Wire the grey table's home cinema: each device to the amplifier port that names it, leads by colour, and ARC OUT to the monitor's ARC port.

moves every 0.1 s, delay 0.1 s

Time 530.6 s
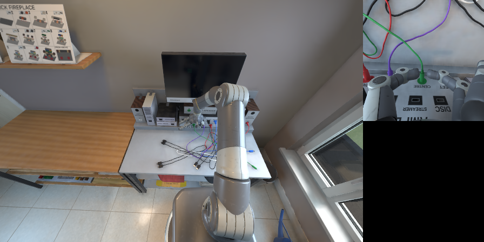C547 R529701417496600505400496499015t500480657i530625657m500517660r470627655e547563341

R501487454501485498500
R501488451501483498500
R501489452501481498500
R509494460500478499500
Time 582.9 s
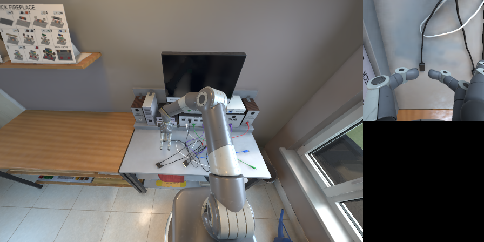C547 R470710401493600498496498400021t500477658i530625657m500521660r470624657e529578351

R495530502500496500500
R497526501500497501500
R499520501
R500514500501500500500
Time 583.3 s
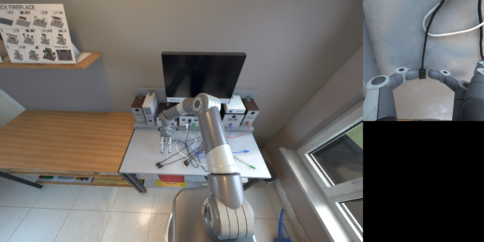C547 R468722401493600497501497400021t500477658i530625657m500521660r470624657e527587354

R500510499
hold
hold
hold
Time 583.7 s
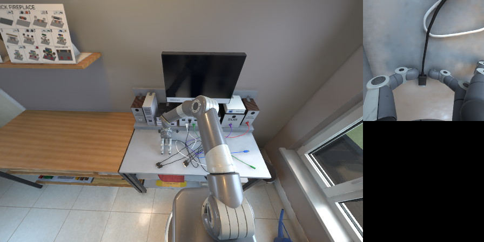C547 R468726401493600498501498400021t500477658i530625657m500521660r470624657e526589354

R500500500t500505500m500496500
Rt500506500m500495500
hold
Rt500504500m500495500
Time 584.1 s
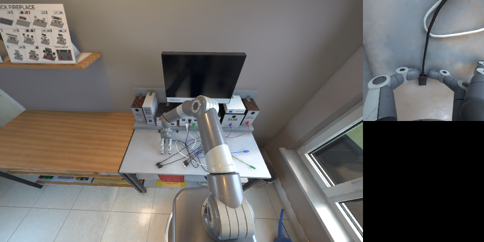C547 R468726401493600498501498400014t500481658i530625657m500517660r470624657e526589354

Rt500503500m500495500
Rt500503500m500495500
Rt500504500m500495500
Rt500504500m500495500
